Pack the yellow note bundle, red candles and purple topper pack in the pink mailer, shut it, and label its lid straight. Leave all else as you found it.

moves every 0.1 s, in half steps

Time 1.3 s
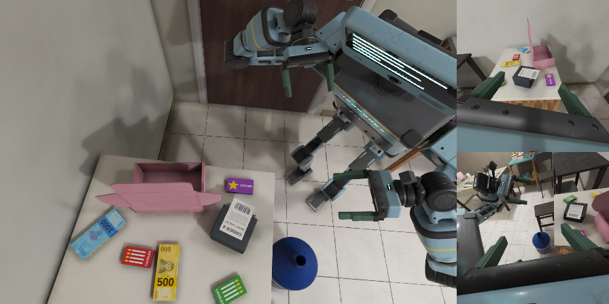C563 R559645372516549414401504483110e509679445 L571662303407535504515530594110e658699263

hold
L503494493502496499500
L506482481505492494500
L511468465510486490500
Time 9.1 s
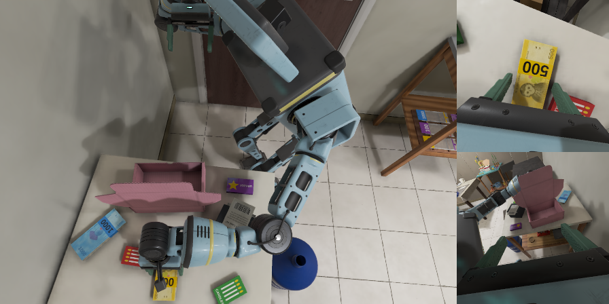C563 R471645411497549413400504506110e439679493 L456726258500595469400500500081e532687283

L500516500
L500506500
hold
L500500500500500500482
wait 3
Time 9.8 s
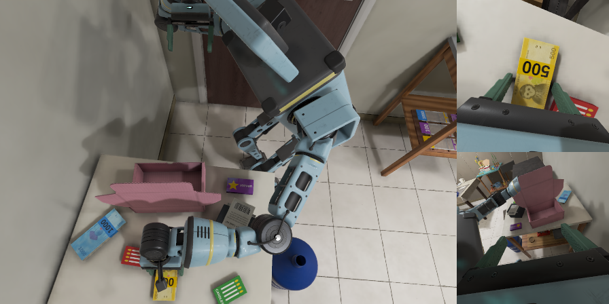C563 R471645411497549413400504506110e439679493 L456728258500595469400500500081e532688283

hold
hold
L500498500
L500488500
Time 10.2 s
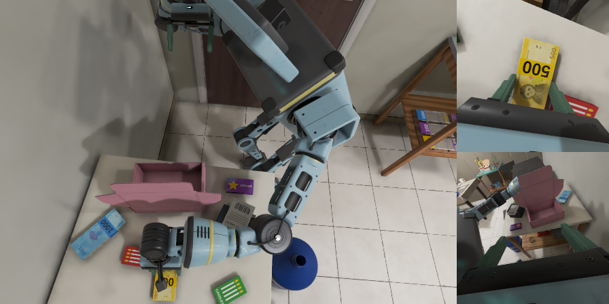C563 R471645411497549413400504506110e439679493 L456728258500595469400500500066e532688283

L500474500
L500458500
L500446500
L500452500
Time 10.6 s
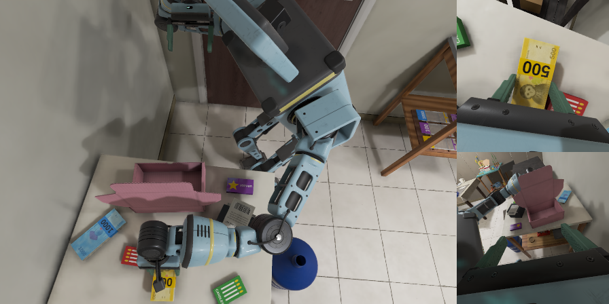C563 R471645411497549413400504506110e439679493 L456720257500595468400500500066e531684283

L501468502
L501484502
hold
hold
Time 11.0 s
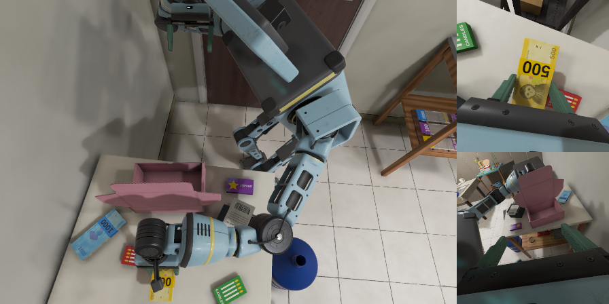C563 R471645411497549413400504506110e439679493 L457715258500595469400500500066e531682283

hold
R483504487503494500500 L504496502500508500500
R466506470507486503500 L509490506500514500500e519492489
R453504448511476505500 L516484508500522500500
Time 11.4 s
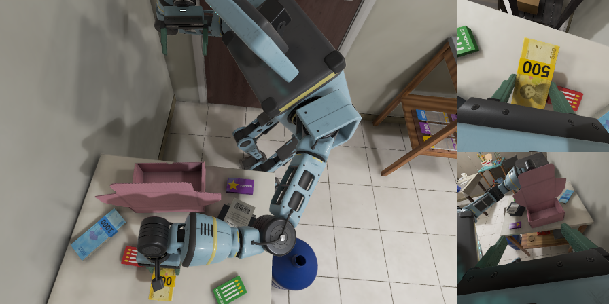C563 R467646406502552415400503499110e439680490 L458714259498595469400500507066e533682281

R448494431512470506500 L521478512500530500500
R456478418513468508500 L525476514500536500500
R467462410513466508500 L526476516500538500500
R478452408513466508500 L527474517501538502500
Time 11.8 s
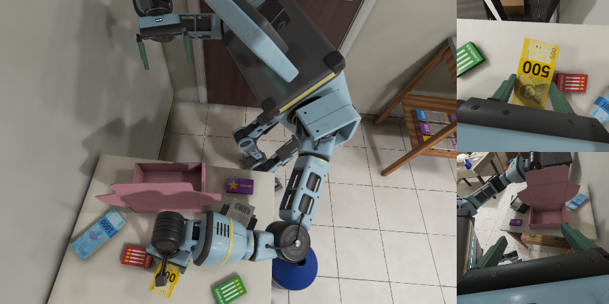C563 R458640389520561423404499474110e436675472 L463709262489595470406500534066e541680277

R481450408515468507500 L527474517500538500500
R484448413512470506500 L527474517500538500500
R485450417512472506500e520410422 L527474517502538499500
R488460435509478506500e523420444 L527474517502536499500e520496493
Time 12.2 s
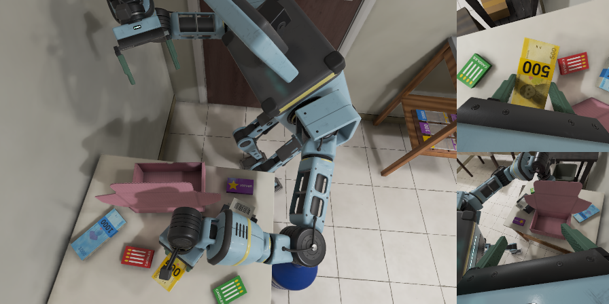C563 R454630370534569436412499453110e438657452 L469703265482595475419500559066e550679274

R488470457505484504500 L527474517500536500500e537488490
R493484480502492503500 L528474519500538500500
R500494493 L530472518500538500500
L527474520501538502500
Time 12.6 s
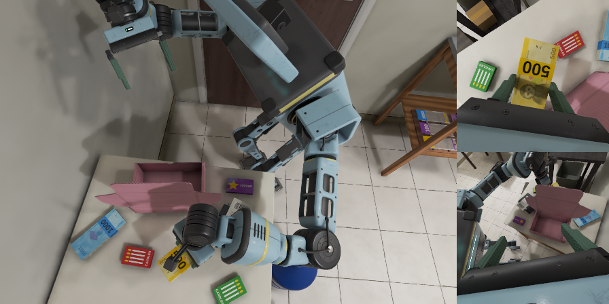C563 R453627366536571439415499448110e441650446 L475698270475595481439500579066e558676273

L526474518501538502500
R498500501 L527474517500538500500
L528474519500538500500
L528474519500538500500
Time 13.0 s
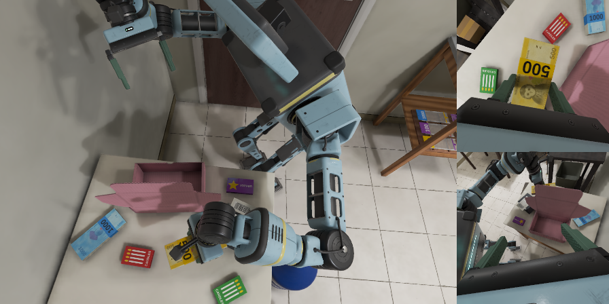C563 R453627366536571439415499448110e441650446 L481692274470595489464500593066e565674272

L530476518500536500500
L527476517500534500500
L523478515500532500500
L518484512500524500500
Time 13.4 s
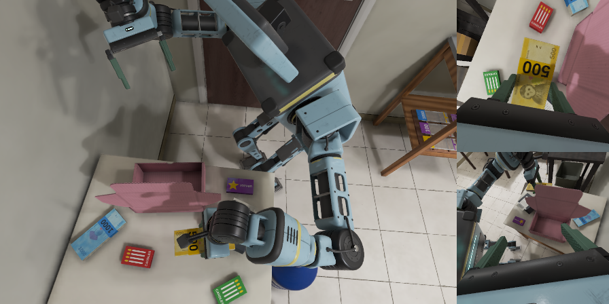C563 R453627366536571439415499448110e441650446 L487687277468595496489500599066e570672271

L512490506502514499500
L505496504502506499500
L501498502500502500500
hold
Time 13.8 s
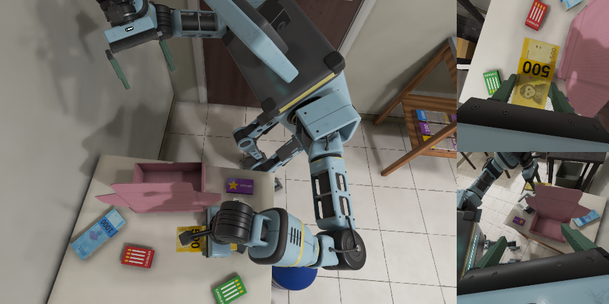C563 R453627366536571439414499448110e441650446 L488687278469595498493500600066e571672271

hold
R500498500 L500498500
R501490502e501488504 L500490500e497496500
R503476500e503472508 L500476500e494488502
R503460500e505454511 L500460500e492478503
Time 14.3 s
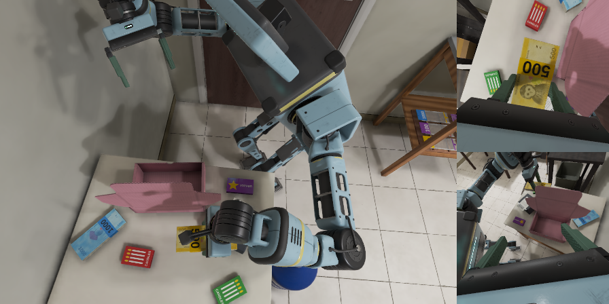C563 R453624366536571439415498448110e442647446 L488684278469595498493500600066e571671271

R503450500e507444510 L500450500498500501500e491470504
R501444502e510440507 L500442500e488466504
R501444502498500501500e511440505 L500442500e488462504
R500456500e509452506 L500454500e495464504
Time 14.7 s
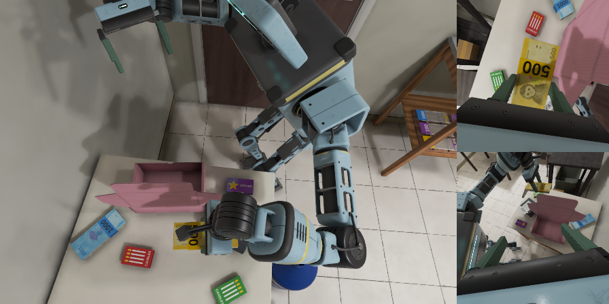C563 R454612367535571439415498448110e444633448 L488672278468595498493500600066e568663272

R500466500e506462505 L500466500e498470504
R500464500e508458504 L500464500e498468504
R500464500e508458504 L500464500e498468504
R500466500e507460503 L500466500e498470504
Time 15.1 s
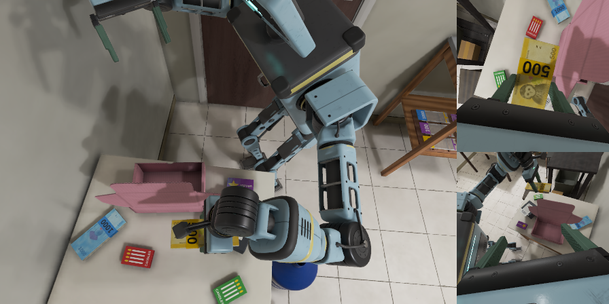C563 R454604367535571439415498448110e445625449 L488664278468595498493500600066e568656273

R500464500e508458504 L500464500e499466506
R497470500e507460507 L500468500e504464505
R494484499502500499500e504470509 L500482500e506470505
R494500499 L500498500502500499500
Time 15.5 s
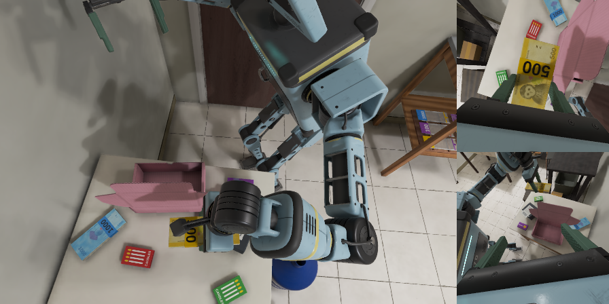C563 R453598366536571439415498448110e447616450 L488658278468595497493500600066e568649274

hold
hold
hold
hold
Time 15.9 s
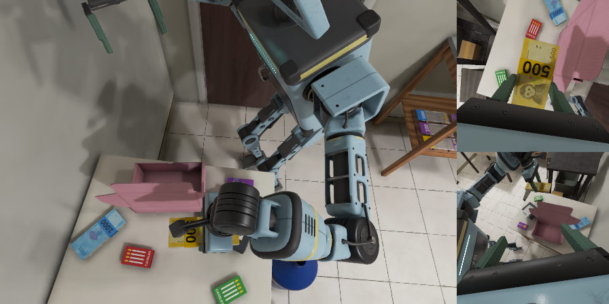C563 R453598366536571439415499448110e447616451 L488658278469595498493500600066e568649274

R500498500 B500500501
B499497508
B498492520
B497486533
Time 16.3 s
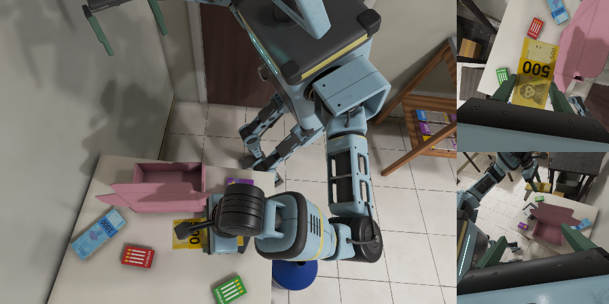C563 R454599364537571440416499446110e446616449 L491659277469595498491500600066e572649276

B496482546
B496478557
B495474564
B495472570
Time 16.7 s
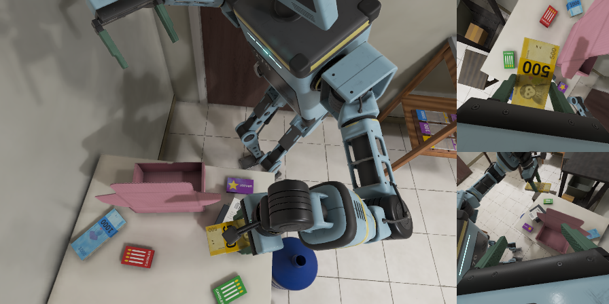C563 R463598357547571447426499433110e440616439 L513658276470595492474500597066e593649288

B495471574
B495470576
L499500498 B495470575
B495472570
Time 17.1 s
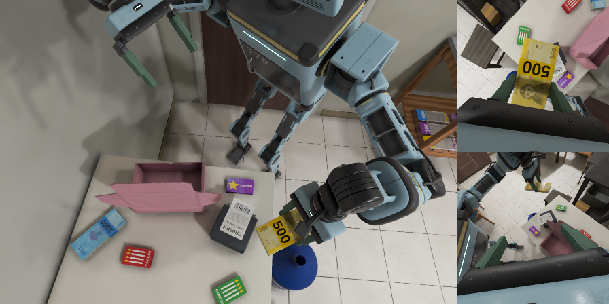C563 R476598349557571459443499418110e436616423 L543658282472595486454500589066e618649311

B495475564
B496479554
B497483544
B497487533
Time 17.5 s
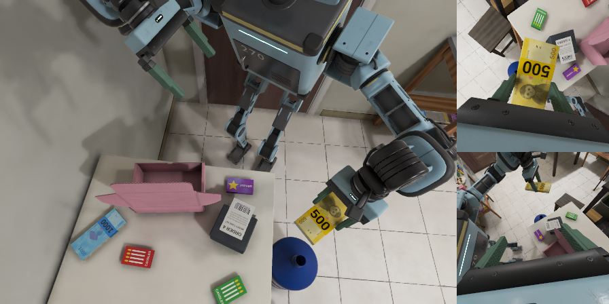C563 R486598345563571469458498409110e434616411 L564658290475595481439500579066e633649332

B498493519
hold
hold
hold
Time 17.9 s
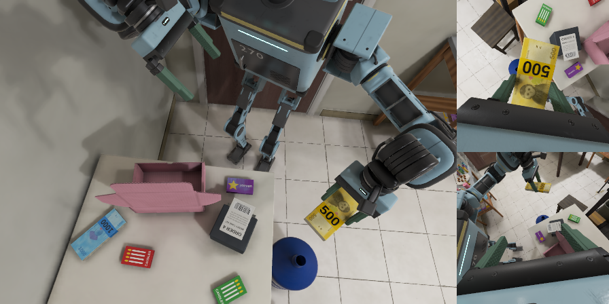C563 R489598344564571471461498408110e435616409 L568658292476595480436500577066e636649336

hold
hold
hold
hold
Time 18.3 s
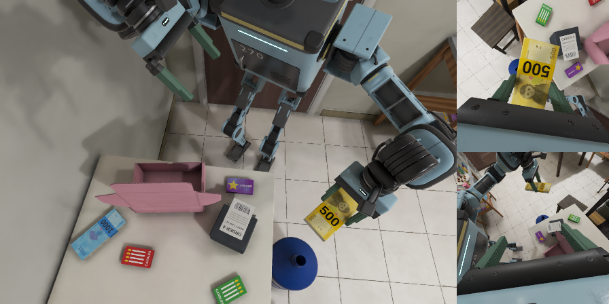C563 R489598344564571471461498408110e435616409 L568658292476595480437500577066e636649336

L485508513500502500500e504498502
L467518529500504500500e499492498
L447530546500506500500e488504494
L432538559500506500500e477516489
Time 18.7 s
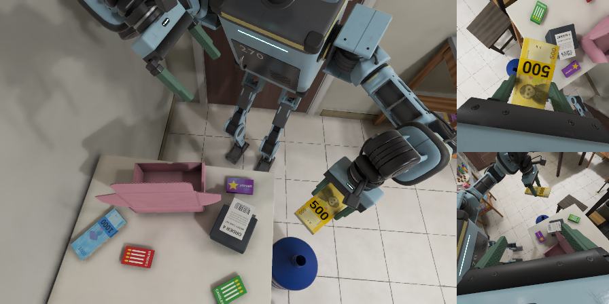C563 R489598344564571471461499408110e435616409 L562662297475595481439500579066e635649335

L425544567500508500500
L423544568500508500500
L424544565500508500500
L422544566501510502500
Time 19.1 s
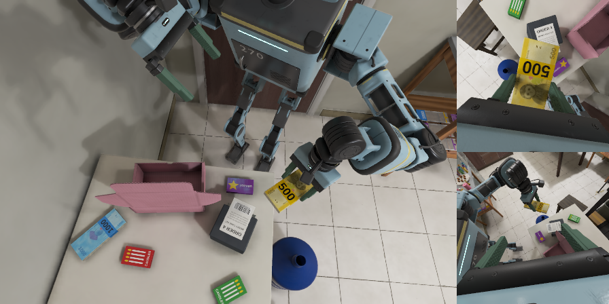C563 R489598344564571471461498408110e435616409 L545672312474595482443500582066e627655332

L422544566503510500500
L420542563500508500500
L413540558500508500500
L409538551500508500500
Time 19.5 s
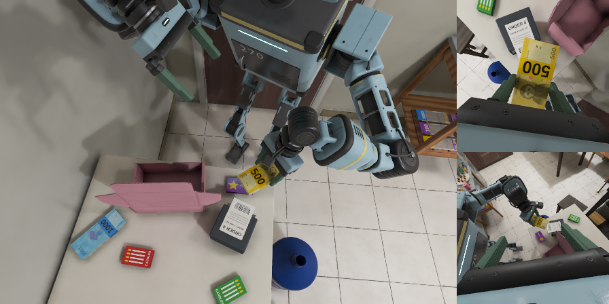C563 R489598344564571471461498408110e435616409 L527681325473595484449500586066e611662328

L404536542500510500500
L401534534500510500500
L397530525500508500500
L395526514500508500500
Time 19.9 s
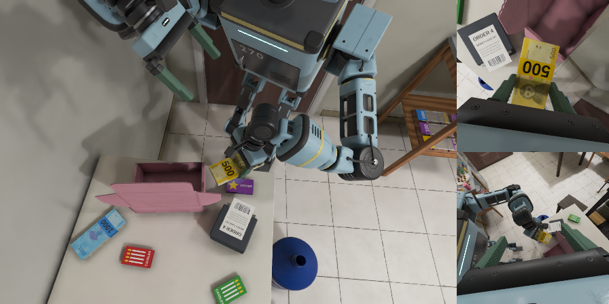C563 R489598344564571471461498408110e435616409 L506689333473595486454500589066e590666328

L393522506501510502500
L388518499501510502500
L391516492498508501500
L390516491498508501500
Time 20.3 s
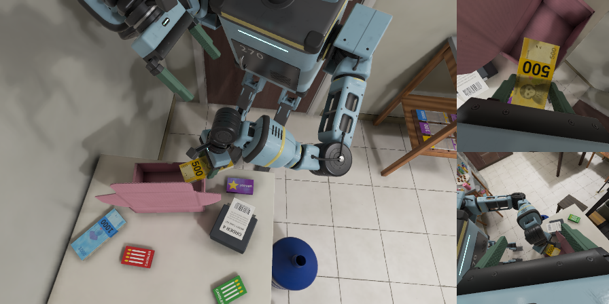C563 R489598344564571471461498408110e435616409 L482694333472595488461500592066e569666331

L391516490500508503500
L392516487500508503500
L402520477498508501500
L415524468500508500500
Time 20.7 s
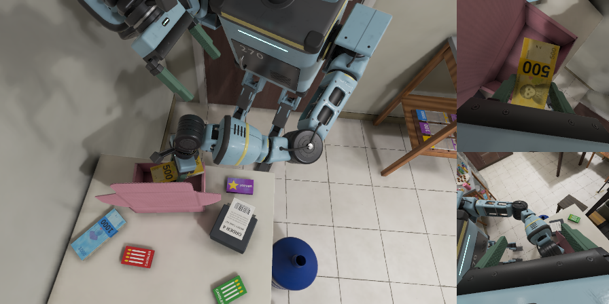C563 R489598344564571471461498408110e435616409 L459698330471595490467500594066e550662339

L449526460501506502500
L479522461500504503500
L497512472
hold
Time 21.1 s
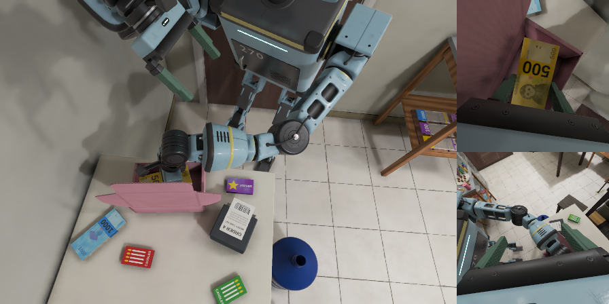C563 R489598344564571471461498408110e435616409 L452703324471595491470500595066e543660343

hold
hold
L500520497
L499544496
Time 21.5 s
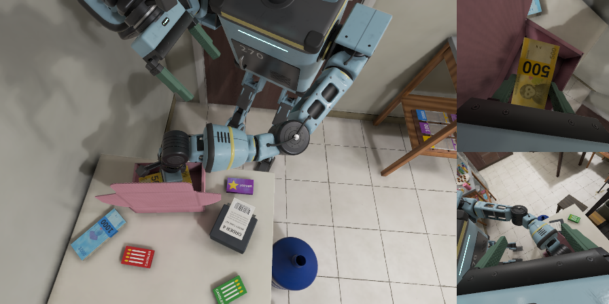C563 R489598344564571471461498408110e435616409 L452704323470595491470500595066e543660343

L499570496
L498582497500502500500
L499578498
L499560498
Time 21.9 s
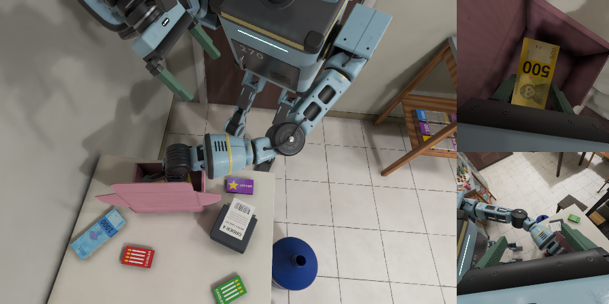C563 R489598344564571471461498408110e435616409 L452720323471595491471500596066e542667347

L500542500
L500528500500500500516
L500514500
hold
